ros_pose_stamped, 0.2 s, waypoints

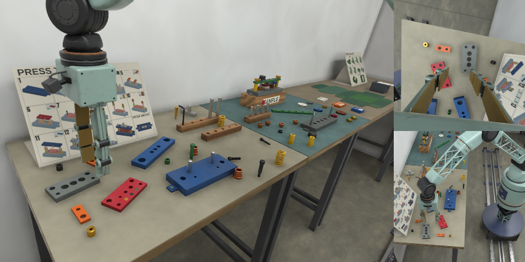R 903 202 934, -2 -1 -100, 92 -39 -1, 72. Base. Camera 491 623 1292, 31 -85 -42, -92 -38 10
pose: {position: {x: 0.9028, y: 0.2023, z: 0.9341}, orientation: {x: -0.833, y: -0.553, z: 0.011, w: 0.001}}
gripper: {position: 0.0718}
base: {forward: 0.0000, left: 0.0000, turn_left: 0.000}

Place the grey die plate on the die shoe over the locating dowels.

pose: {position: {x: 0.9419, y: 0.2425, z: 0.9171}, orientation: {x: -0.806, y: -0.592, z: 0.003, w: -0.002}}
gripper: {position: 0.0719}
base: {forward: -0.0001, left: -0.0001, turn_left: 0.000}
